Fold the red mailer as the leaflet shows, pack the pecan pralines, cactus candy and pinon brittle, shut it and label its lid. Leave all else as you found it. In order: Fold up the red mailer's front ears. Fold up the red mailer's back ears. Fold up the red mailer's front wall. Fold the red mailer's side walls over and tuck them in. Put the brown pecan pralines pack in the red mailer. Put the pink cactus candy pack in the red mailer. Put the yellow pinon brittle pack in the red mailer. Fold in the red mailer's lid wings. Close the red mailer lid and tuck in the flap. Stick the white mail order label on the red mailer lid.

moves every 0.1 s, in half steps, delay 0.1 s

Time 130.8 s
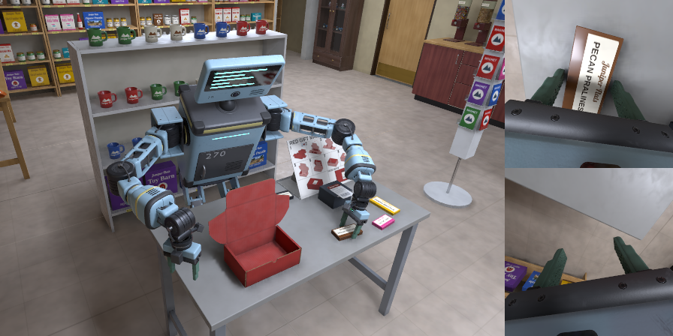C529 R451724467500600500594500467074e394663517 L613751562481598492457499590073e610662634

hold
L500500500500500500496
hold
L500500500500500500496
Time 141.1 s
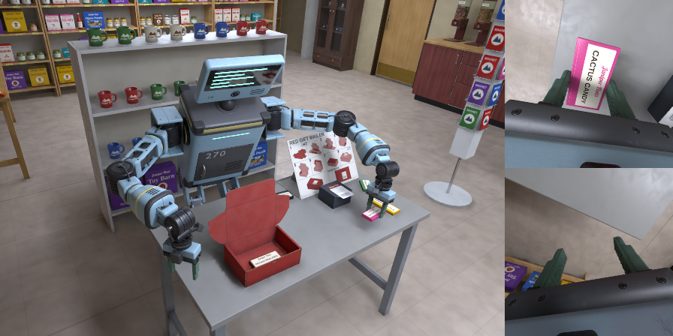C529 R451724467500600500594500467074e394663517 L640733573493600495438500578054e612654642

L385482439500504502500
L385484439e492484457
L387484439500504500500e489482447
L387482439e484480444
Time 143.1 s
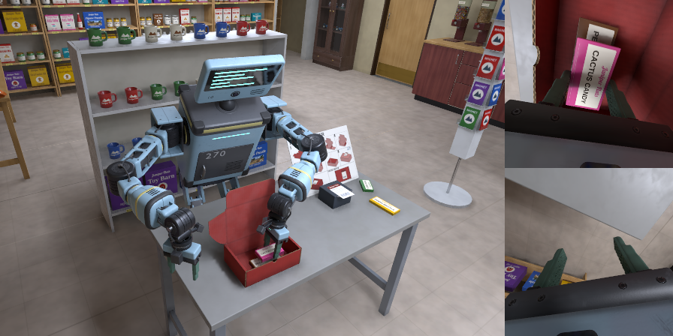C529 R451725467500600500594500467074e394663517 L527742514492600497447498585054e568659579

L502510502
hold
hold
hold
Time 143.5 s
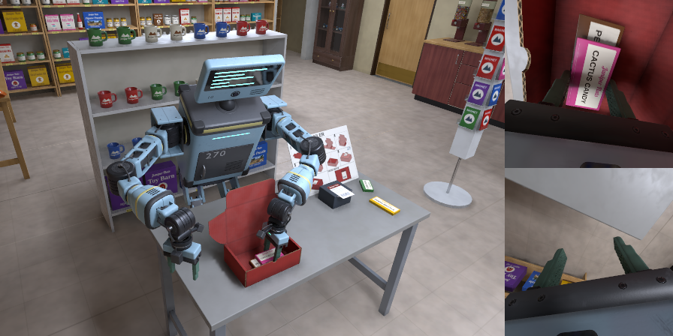C529 R451724467500600500594500467074e394663517 L527746514492600496447499585054e567661579

hold
L500500500500500500520
hold
hold
hold
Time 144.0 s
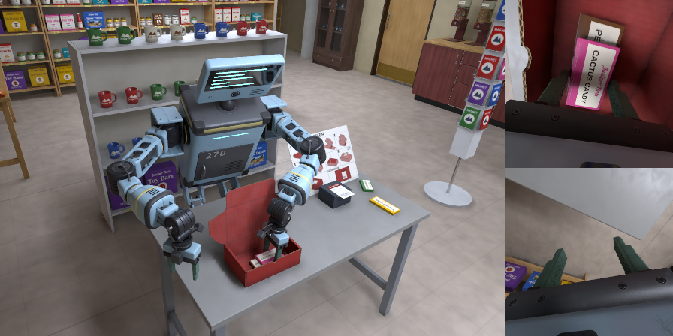C529 R451724467500600500594500467074e394663517 L527745514492600496447499585074e567661579

L500476500
L500426502
L516398512500496500500e531432518
L541408535500486500500
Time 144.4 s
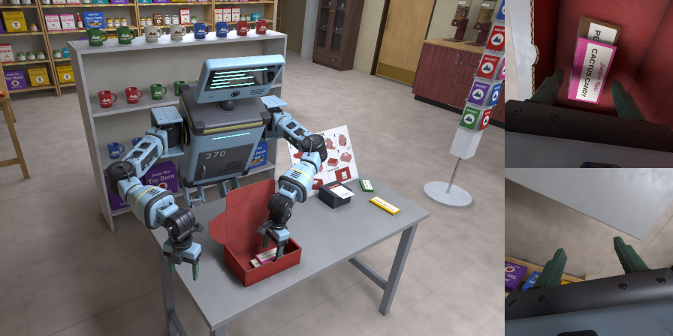C529 R451725467500600500594500467074e394663517 L527738514492600496447499585074e569657579

L568440555500476500500
L588474567500470502500e582468572
L597494576500468502500e581480580
L597498578500468500500e576486587
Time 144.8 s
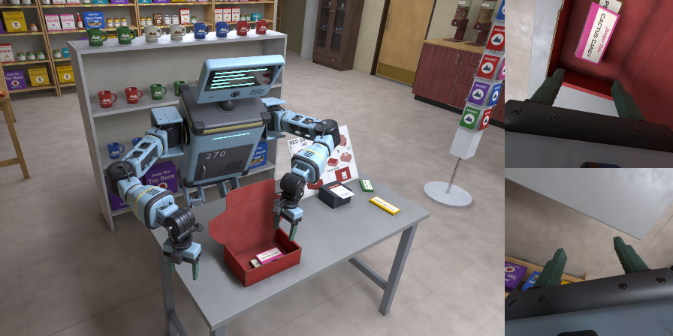C529 R451724467500600500594500467074e394663517 L541724525492600494434500575074e584645591

L597500576500466500500e566488588
L599504577500466500500e563494594
L597502576500468500500e554498598
Re500498500 L597504576500468502500e546500599
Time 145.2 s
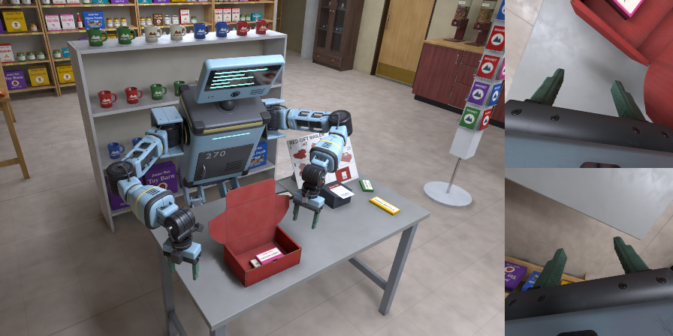C529 R451724467500600500594500467074e394663517 L563724542494599491417500556074e600642611

L597504574500468500500e538504600
L599504575500466500500e532512605
L599502575500466500500e524514604
L597504576500468500500e518528603
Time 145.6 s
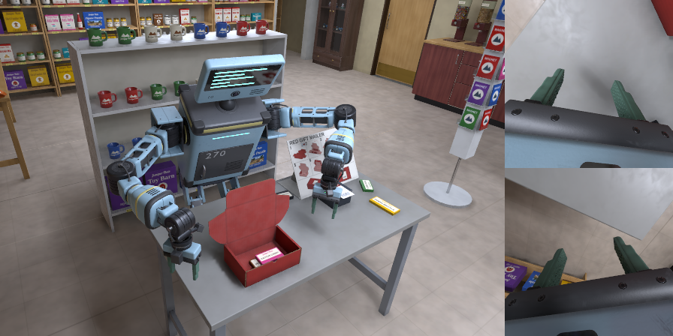C529 R451724467500600500594500467074e394662517 L585724558496599489406500533074e609644634

L597506576500468500500
L599504575500466500500
L601502575498466500500
L599504575498468500500
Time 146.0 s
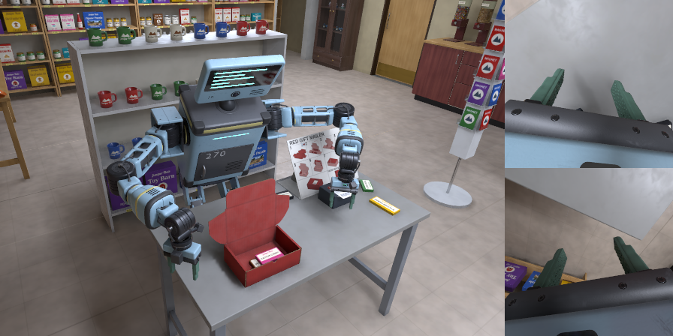C529 R451724467500600500594500467074e394663517 L607725575499599488400500508074e612650656

L597504576500468500500
L599504575500468500500
L599504575500468498500
L599504575500466498500
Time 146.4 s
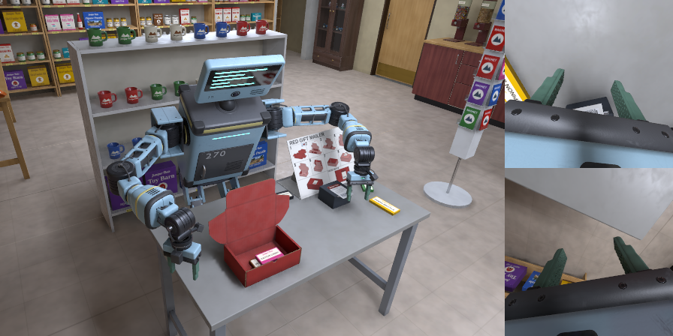C529 R451724467500600500594500467074e394663517 L632726594502599487402499480074e609655675

L599504575500466500500
L599504575500466500500
L599504575498468500500
L597504578498468500500
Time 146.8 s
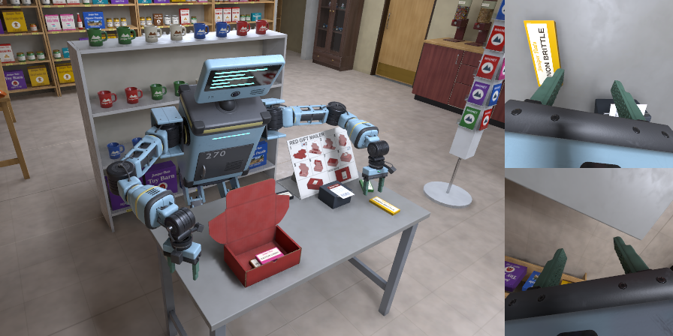C529 R451724467500600500594500467074e394663517 L655727611505599488411499455074e608657680

L579502562500474498500
L538500529500486498500
hold
L500500498
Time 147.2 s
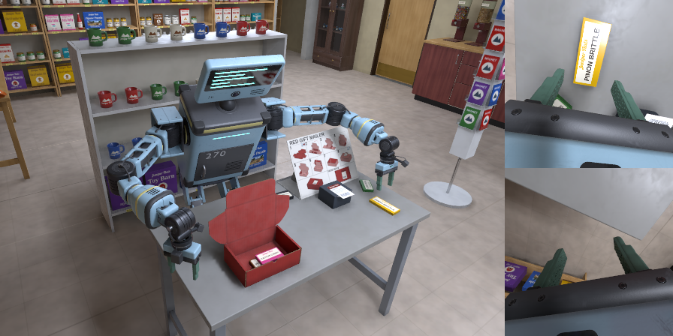C529 R451724467500600500594500467074e394663517 L668727621507599487418498442074e608657679

hold
L503518496
L508554485
L511584478
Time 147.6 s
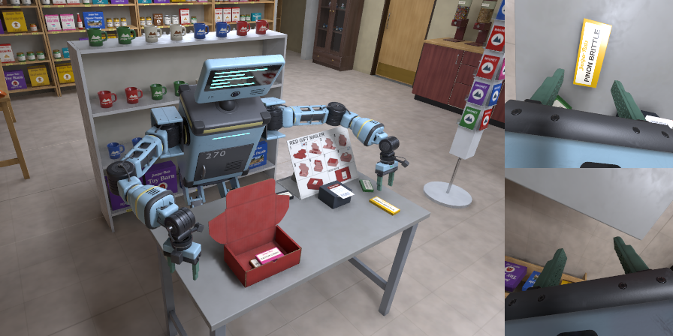C529 R451724467500600500594500467074e394663517 L668729621507599487418499442074e608657678

L511594480
L509580489
L503552496
L502526498
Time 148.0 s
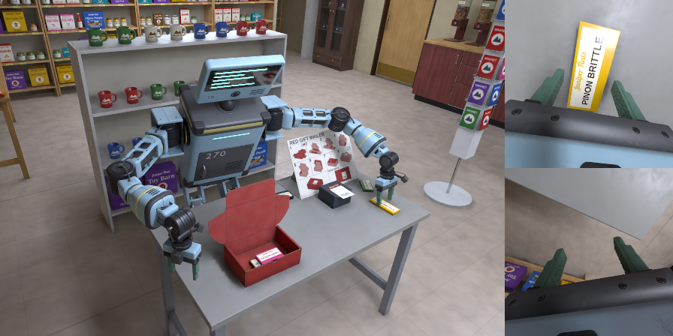C529 R451725467500600500594500467074e394663517 L670749617507599488418499442074e611661666

L500510500
hold
hold
L500498500502500500496
